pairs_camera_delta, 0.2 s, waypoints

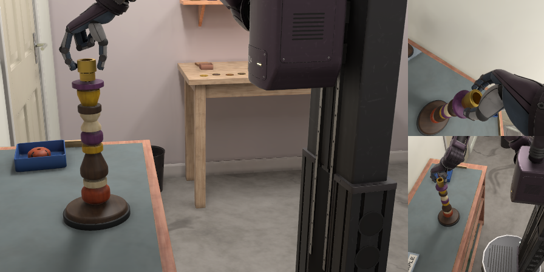R -225 -137 980, 0 95 31, -100 -2 6, 39, tips 13 12 104, 20 64 105, 5 64 105, -8 33 50, -18 33 45. Base. Camera 1359, 0 -95 -30

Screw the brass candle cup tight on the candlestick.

position x=+0 y=-1 z=+1 rotation rx=-0.6 ry=-27.0 rz=-9.1 grip=+1 thumb thumb_x=+0 thumb_y=+1 thumb_z=+0 index index_x=+0 index_y=+0 index_z=+0 middle middle_x=+0 middle_y=+0 middle_z=+0 ring ring_x=+0 ring_y=+0 ring_z=+2 little little_x=+0 little_y=+0 little_z=+0 | base forward=+1 left=+0 turn_left=+0.0
